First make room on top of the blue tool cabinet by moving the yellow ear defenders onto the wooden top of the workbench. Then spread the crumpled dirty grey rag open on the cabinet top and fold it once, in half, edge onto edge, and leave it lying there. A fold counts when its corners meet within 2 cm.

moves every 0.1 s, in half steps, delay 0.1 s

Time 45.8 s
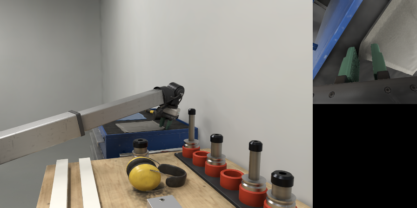C509 R509581567474596514411471536023e503537544

R504466500494520496500
R482470520493526494503
R456480541491532493505
R436488555491534493500
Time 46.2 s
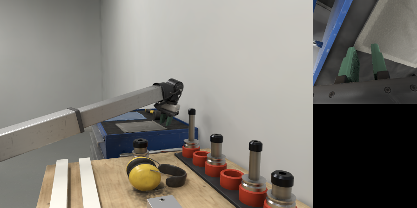C509 R508576569479597513417475550028e497532548

R428494563490534491500
R423496567490534491500
R424498564491536493505
R423498562491536493500
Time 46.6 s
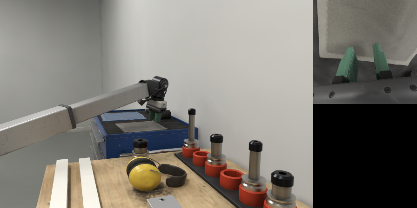C509 R493575582488599510431485571033e478531562

R424496564491534493500
R426494563489534494500
R428496563489534494504
R427498561490534491500
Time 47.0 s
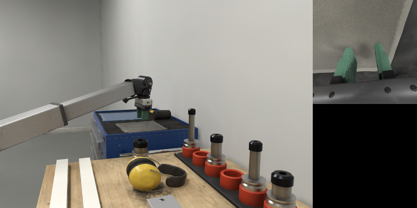C509 R477575595496600504451494587037e460530577

R441510547493526494500
R465530526497514497500
R490542508
R498536501500502500500
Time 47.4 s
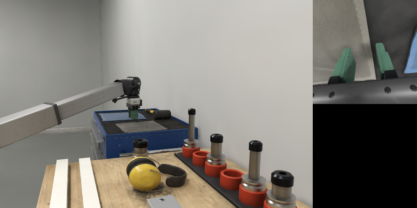C509 R467579604500600500465500594037e451535584

R501522497
hold
R501500497
hold
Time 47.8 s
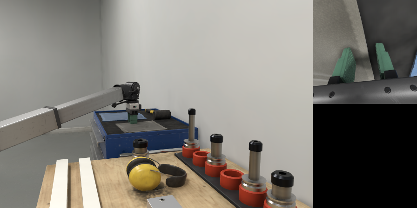C509 R466583604500600500465500594037e451538584

hold
R501500497500498500488
R499502498500498500475
R502502499
R502502499501500502491
R502502499501500502494
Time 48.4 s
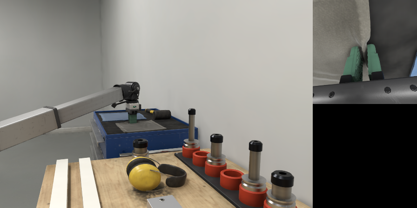C509 R466583604500600500465500594008e451538585

hold
hold
R503498497
R506478487
R509458475
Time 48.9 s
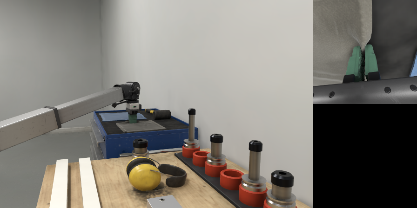C509 R466583604500600500465500594006e451537584

R516442453504500500500
R521440438507500502500
R528454423510500503500
R531474415510500505500
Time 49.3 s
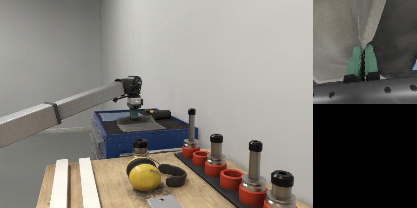C509 R470572594499600503465497594006e455527571

R530490413515500505500
R531498415517500506500
R528508423525500509500
R526514430533500513500
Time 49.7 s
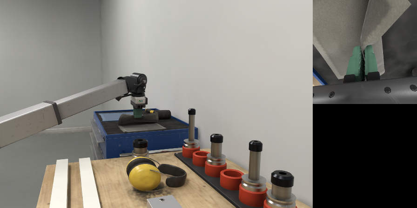C509 R477571575494598517465482592005e463528549

R522522436537500513500
R521526443537500513500
R518526452535500512500
R513522463532500511500
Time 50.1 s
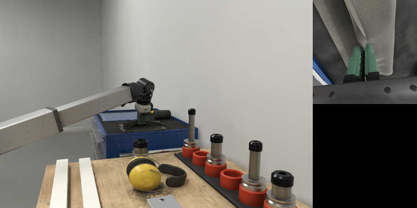C509 R481576564485591539468459585005e470537527

R509518475525500509500
R507514480520500507500
R505506490
hold
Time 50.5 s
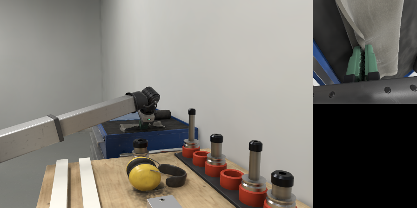C509 R483580559480582554471443577005e473544518

hold
hold
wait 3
R500500500
hold
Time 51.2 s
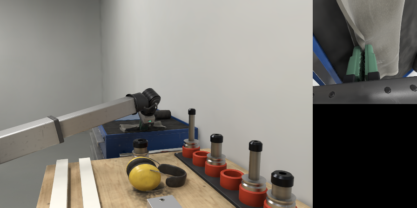C509 R483580559480582554471443577005e473544518

hold
hold
R497498503500504500500
R495498508500508500518
hold
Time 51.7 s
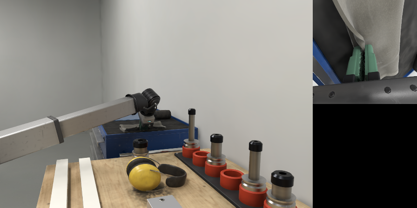C509 R482580560481582554473443578005e472544519

R499496503
hold
R501498497
R503488486495500498500
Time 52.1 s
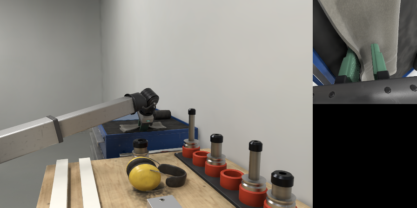C509 R482580561482582554474443578023e472544519

R507474474488500496511
R511456463478500494500
R516440457471500492518
R514430458466500490500
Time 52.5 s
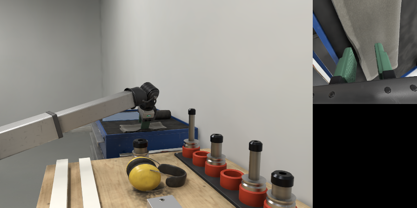C509 R484572554486590542471455585052e472533519

R513422461466500490518
R511420461466500490500
R511420461466500490516
R511424463468500489500
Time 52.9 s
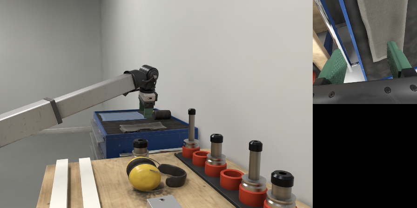C509 R487557546493598519469480593086e471515522

R513428467472500488508
R511442472480500486500
R507458480487500488500
R504478488
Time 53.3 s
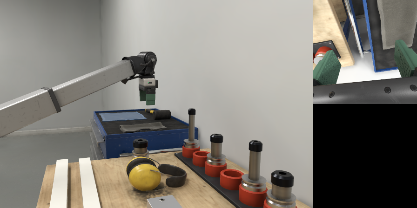C509 R489544541502600504468497595094e469503524

R503492497
hold
hold
hold
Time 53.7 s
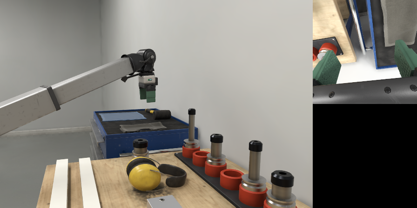C509 R489544541503600503468498595094e469502524

hold
hold
hold
hold
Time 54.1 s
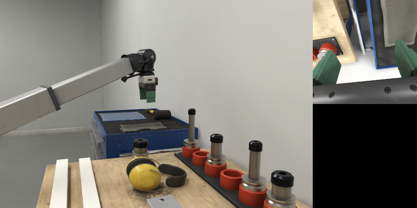C509 R489544541503600503468498595094e469503524

hold
hold
hold
hold
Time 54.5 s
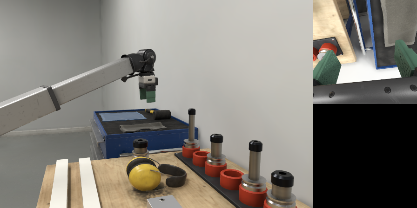C509 R489544541503600503468498595094e469503524

done
